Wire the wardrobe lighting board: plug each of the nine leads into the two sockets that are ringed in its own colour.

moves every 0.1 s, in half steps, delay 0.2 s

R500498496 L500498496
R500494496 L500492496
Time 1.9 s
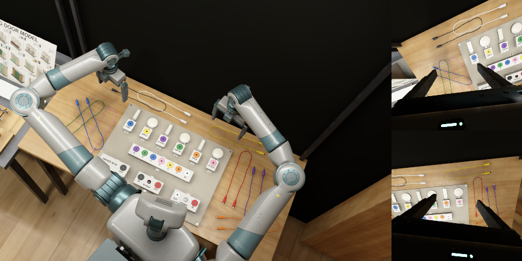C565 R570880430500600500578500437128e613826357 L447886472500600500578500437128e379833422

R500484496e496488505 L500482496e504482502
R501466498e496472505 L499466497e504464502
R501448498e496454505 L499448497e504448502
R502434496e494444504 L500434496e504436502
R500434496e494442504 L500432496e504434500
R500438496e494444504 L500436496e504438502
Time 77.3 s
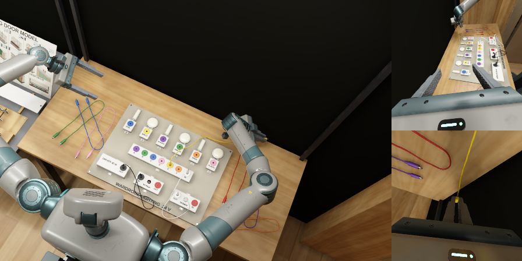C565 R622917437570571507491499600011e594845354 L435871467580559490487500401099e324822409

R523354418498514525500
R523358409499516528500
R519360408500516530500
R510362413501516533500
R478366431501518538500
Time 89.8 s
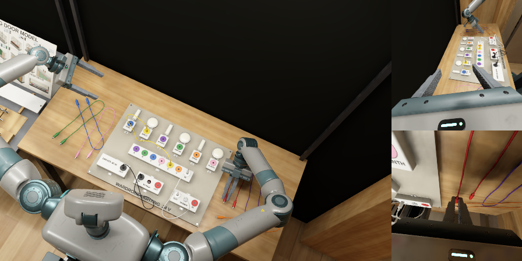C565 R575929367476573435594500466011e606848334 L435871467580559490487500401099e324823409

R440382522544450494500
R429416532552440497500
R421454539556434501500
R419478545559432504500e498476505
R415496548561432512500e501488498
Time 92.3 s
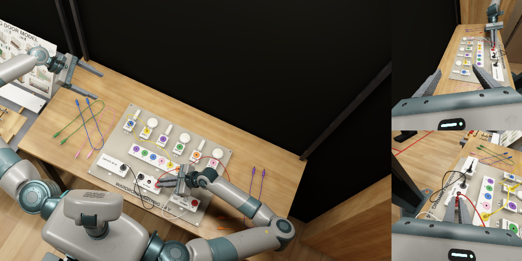C565 R500922380430570512517500599010e610862316 L435871467580559490487500401099e324823409

R502506496
R502516496
R502526496499500502500
R502528496
R503528497e498510499
R503532497
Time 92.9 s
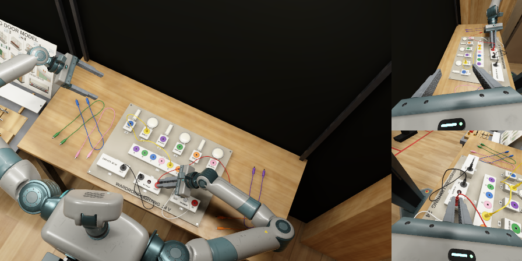C565 R500925380430570512517500599010e610863315 L435871467580559490487500401099e324823409

R503530497
R503524497
R502508496
R502498496
R502496496
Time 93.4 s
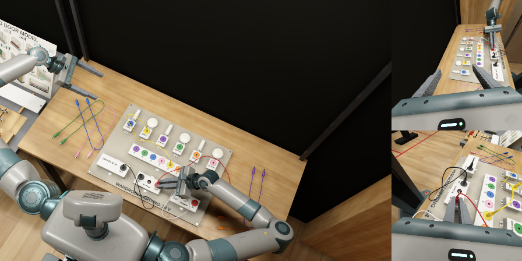C565 R500927380428568512517500599010e610865314 L435871467580559490487500401099e325823410

R502496496500500496500
hold
hold
hold
hold
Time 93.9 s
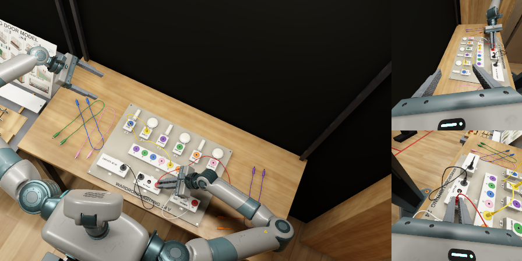C565 R500927380430570512517500599010e610864315 L435871467580559490487500401099e325823409

R501496498500500500516
hold
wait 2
R508490497
R520478494
R542456490501502498500
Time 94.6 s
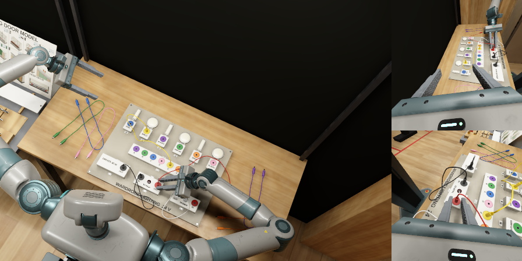C565 R501926380430570512517500599026e610864316 L435871467580559490487500401099e324823409

R562432488501504494500
R579416489496514481500
R591410492490528463500
R597424493483540449510e519394502
R606448493477548437500e507402529
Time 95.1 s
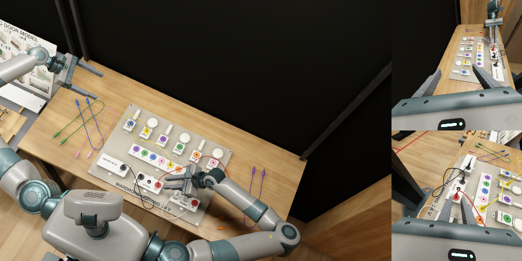C565 R509917379433573514520500598026e614856309 L435871467580559490487500401099e324823409

R615472492472552435500
R620488490466554434500
R622498486462556437500
R622500482457556439500
R619500479451554443500
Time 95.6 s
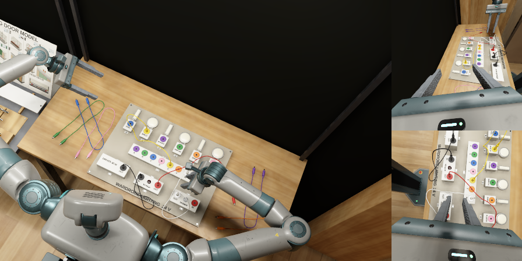C565 R531907377472595516550501587036e616838313 L435871467580559490487500401099e325823409

R616498475447554446500e470462583 Le503502503
R614498474443554451500e467468579
R613498472439554455500e468478571
R614510470436554461500e463474573
R617526469434552466500e460474574
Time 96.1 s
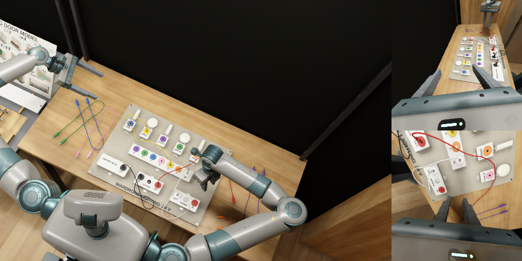C565 R555907373511598485579501561036e611829327 L435871467580559490487500401099e324823409

R615550472439548471500e463496569
R606576477450540480500e468536558 Le503496503
R585588481464528486500
R561582486477516492500
R537560490
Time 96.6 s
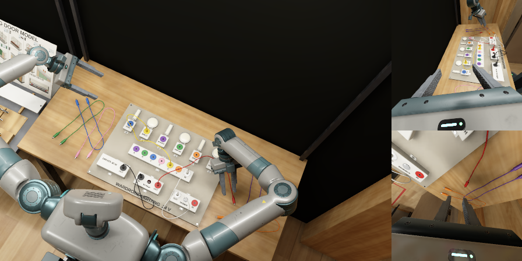C565 R578913368517578440596501528036e605827340 L435871467580559490487500401099e324823409

R518534493
R508514497501500498500
hold
hold
hold
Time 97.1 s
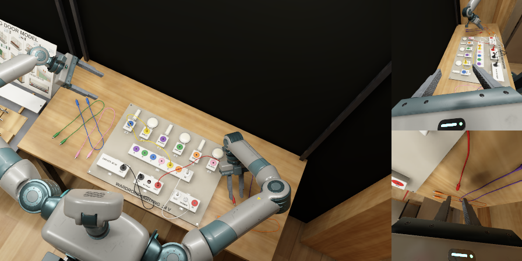C565 R586925367515571431598500521036e603836343 L435871467580559490487500401099e324823409

hold
hold
R500516496508504501489
R500534496516508503500
R498550495522512505500
R499554497524512506500
